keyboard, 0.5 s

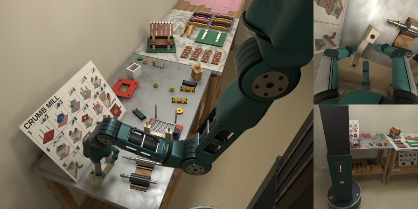R -199 754 470, 0 100 0, 89 0 -46, 50, tips 0 -33 152, 29 17 153, -29 17 153. Base. Camera 1700, 0 69 72, 100 0 0

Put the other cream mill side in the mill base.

> f28
